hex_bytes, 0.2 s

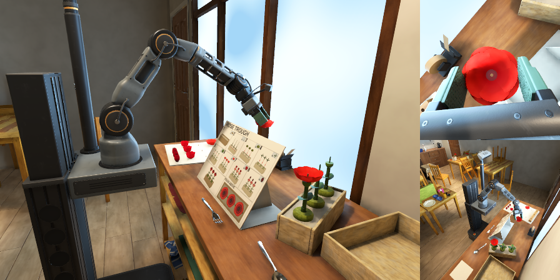R 228 211 1020, 62 76 -19, -31 0 -95, 73. Base. Camera 500, 0 28 96, 100 0 0

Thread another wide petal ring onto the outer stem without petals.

957A3196E800800800557800800800
